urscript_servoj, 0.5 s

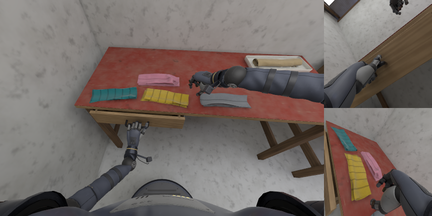R joints 90 54 -108 107 56 -31 39, 574 -162 921, 14 10 -98, 81 56 17, 22, tips 15 21 124, 15 72 125, 7 44 74, -10 40 66, -22 40 59. L joints 0 17 -43 65 -127 -52 150, 500 132 674, 87 -10 -48, -48 4 -87, 0, tips 64 -97 78, 22 -53 81, 5 -56 87, -12 -51 81, -30 -62 88. Torso joints 694. Base. Head 0 54. Camera 124 -1 1396, 58 0 -81, 0 -100 0
servoj([1.5740, 0.9376, -1.8889, 1.8704, 0.9768, -0.5324, 0.6764]) # right
rq_move(198) # right
set_thumb([0.015, 0.021, 0.124]) # right
set_index([0.015, 0.072, 0.125]) # right
set_middle([0.007, 0.044, 0.074]) # right
set_ring([-0.010, 0.040, 0.066]) # right
set_little([-0.022, 0.040, 0.059]) # right
servoj([-0.0053, 0.2907, -0.7517, 1.1351, -2.2140, -0.9083, 2.6179]) # left
rq_move(255) # left
set_thumb([0.064, -0.097, 0.078]) # left
set_index([0.022, -0.053, 0.081]) # left
set_middle([0.005, -0.056, 0.087]) # left
set_ring([-0.012, -0.051, 0.081]) # left
set_little([-0.030, -0.062, 0.088]) # left
set_torso([0.694])
set_base([0.000, 0.000, 0.0000])
set_head([0.0006, 0.9485])

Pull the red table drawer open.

servoj([1.5747, 0.9389, -1.8873, 1.8753, 0.9726, -0.5362, 0.6806]) # right
rq_move(199) # right
set_middle([0.006, 0.044, 0.073]) # right
set_little([-0.021, 0.040, 0.059]) # right
servoj([-0.0477, 0.2936, -0.7564, 1.1475, -2.2187, -0.9601, 2.6102]) # left
set_thumb([0.064, -0.096, 0.079]) # left
set_index([0.022, -0.051, 0.077]) # left
set_middle([0.005, -0.052, 0.081]) # left
set_ring([-0.012, -0.050, 0.076]) # left
set_little([-0.030, -0.058, 0.086]) # left
set_head([-0.0013, 0.9478])
